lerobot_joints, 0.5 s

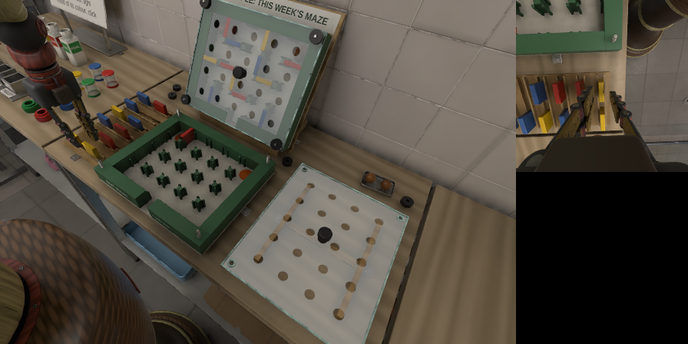R joints -55 19 34 99 1 27 136, 319 415 942, -1 -1 -100, -99 -14 1, 32. Torso joints 332. Base. Camera 220 -294 1453, 51 41 -76, 67 -74 5
{"j1.pos": -55.0, "j2.pos": 19.5, "j3.pos": 34.3, "j4.pos": 99.3, "j5.pos": 0.7, "j6.pos": 27.4, "j7.pos": 136.4, "grip.pos": 24, "t1.pos": 331.6, "forward.pos": 0.0, "left.pos": 0.0, "turn_left.pos": 0.0}

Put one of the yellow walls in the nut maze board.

{"j1.pos": -55.0, "j2.pos": 21.3, "j3.pos": 35.4, "j4.pos": 98.5, "j5.pos": 0.8, "j6.pos": 25.1, "j7.pos": 136.3, "grip.pos": 24, "t1.pos": 331.6, "forward.pos": 0.0, "left.pos": -0.1, "turn_left.pos": 0.0}
